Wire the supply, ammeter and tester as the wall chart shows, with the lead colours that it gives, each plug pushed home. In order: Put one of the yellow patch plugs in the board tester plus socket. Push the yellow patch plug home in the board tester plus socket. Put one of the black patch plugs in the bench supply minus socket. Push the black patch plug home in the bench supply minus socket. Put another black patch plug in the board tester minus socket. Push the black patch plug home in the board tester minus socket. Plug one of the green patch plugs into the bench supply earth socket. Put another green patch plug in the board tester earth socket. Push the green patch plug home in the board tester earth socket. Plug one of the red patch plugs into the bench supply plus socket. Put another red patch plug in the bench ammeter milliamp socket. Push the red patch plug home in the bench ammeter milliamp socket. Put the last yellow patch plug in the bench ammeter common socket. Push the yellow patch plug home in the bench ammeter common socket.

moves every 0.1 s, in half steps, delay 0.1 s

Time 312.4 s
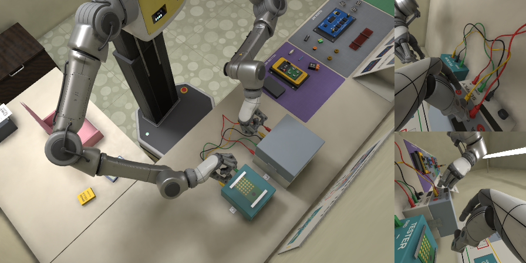C565 R511762330579559486548452573010t517532622i518570624m507547580r489543571e384707337 L538771376556579473568475569010t517468622i518430624m506453580r489457571e553730488

L482472520t499504501i499495500
L462440539t500501500i500499500
L449424553t499503500i499497500
L442424559t500501500i500500499
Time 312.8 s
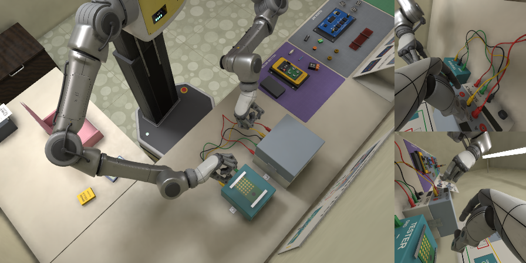C565 R511762330579559486548452573010t517532622i518570624m507547580r489543571e384707337 L533764380556578472568476569014t516471622i518428624m506453580r489457571e555730489

L440430561t499504500i499496500
L440434561t499507500i499493500
L460454542t498510501i499491501
L482478520t498510503i499491503
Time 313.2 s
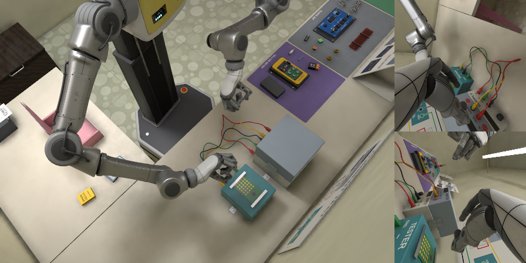C565 R511762330579559486548452573010t517532622i518570624m507547580r489543571e384707337 L521750392555578472569476569023t515476622i517422624m506453580r489457571e556729491

hold
hold
R470484515t500498500i500501500
R441470527i500502500
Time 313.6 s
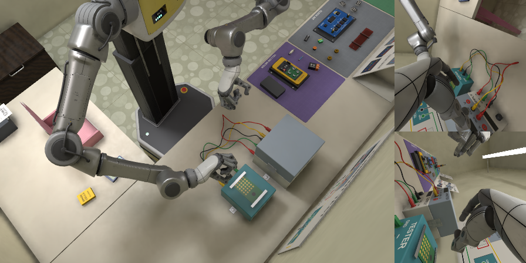C565 R511761330579559486548452573010t517532622i518570624m507547580r489543571e384707337 L520749393556579473568475569034t514484625i516414627m506453580r489457571e556728490

R425464533t499494500i499505500
R424464535t500498500i500502500
R427466533t499496500i499503500
R429466531t500498500
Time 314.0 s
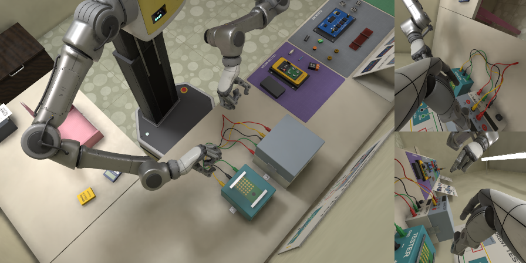C565 R496754336579559486549453573016t516528622i518574624m507547580r489543571e370700340 L520748393556579473568475569035t514485625i516414627m506453580r489457571e556728490

R429466531t499495500i499505500
R433468530t499493500i499507500
R456478520t498491502i499509503
R483492510
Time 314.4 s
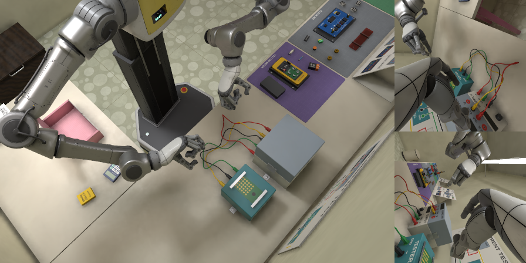C565 R482748342579559486549453573025t515522622i517580624m507547580r489543571e357690345 L520749393556579473568475569035t514485625i516414627m506453580r489457571e556728490

Rt499496502
Ri500501500
Rt500499501
hold
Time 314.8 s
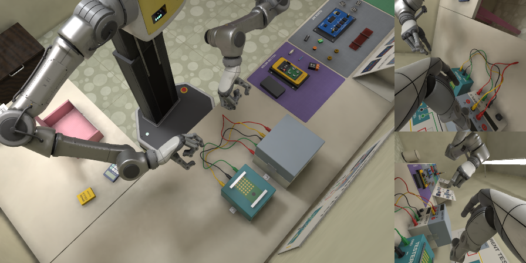C565 R481748342579559486548452573033t514516624i516585626m507547580r489543571e355689346 L520749393556579473568475569035t514485625i516414627m506453580r489457571e556728490

R498496504
R496496504
hold
hold
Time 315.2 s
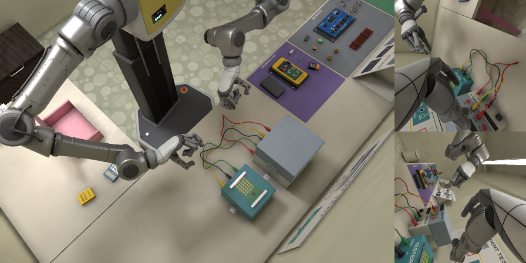C565 R481748342579559486548452573034t514516625i516585626m507547580r489543571e355689346 L520749393556579473568475569035t514485625i516414627m506453580r489457571e556728490

R500498502
hold
hold
hold
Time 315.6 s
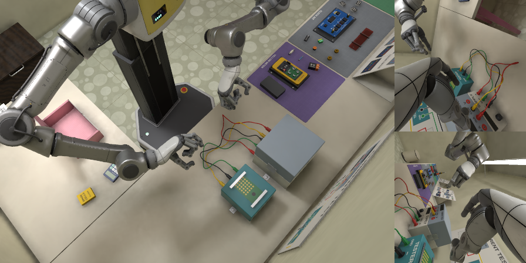C565 R481748342579559486548452573034t514516625i516585626m507547580r489543571e355689346 L520749393556579473568475569035t514485625i516414627m506453580r489457571e556728490

hold
hold
hold
hold
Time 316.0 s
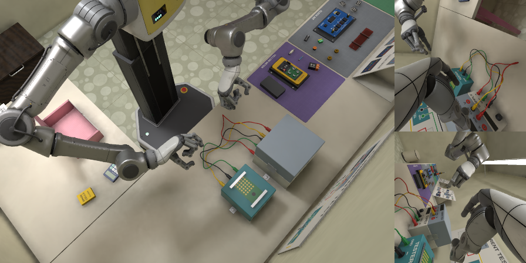C565 R481748342579559486548452573034t514516625i516585626m507547580r489543571e355689346 L520749393556579473568475569035t514485625i516414627m506453580r489457571e556728490

done
